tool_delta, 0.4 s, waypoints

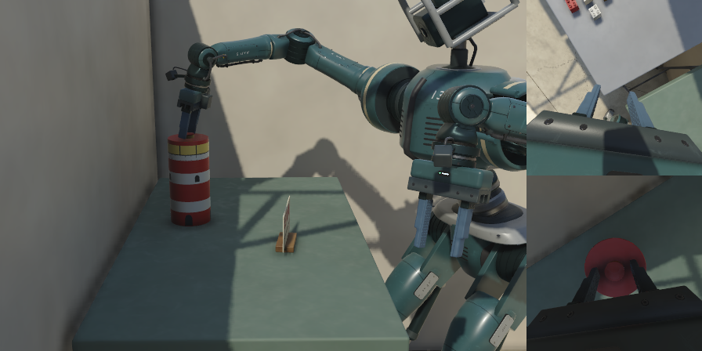R -206 350 1712, -23 97 6, 27 0 96, 55. L 262 359 908, -16 97 -19, -75 0 66, 48. Base. Camera 602, 0 27 96, 100 0 0

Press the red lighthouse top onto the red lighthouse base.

R476508435500500500500 L500500500 B500500500
